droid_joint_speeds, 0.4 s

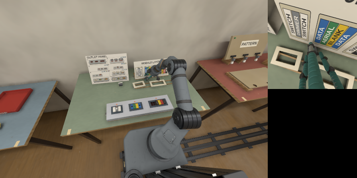R joints 60 -53 60 70 26 37 -106, 726 -121 46, 42 25 -87, 82 -51 25, 53. Torso joints 754. Base. Camera 16 155 763, 62 -11 -78, -17 -99 0

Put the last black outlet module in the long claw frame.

[-0.43, 0.22, -0.71, 0.74, -0.95, -0.13, 1.76, 0.60, 0.000, 0.000, 0.000, 0.000]
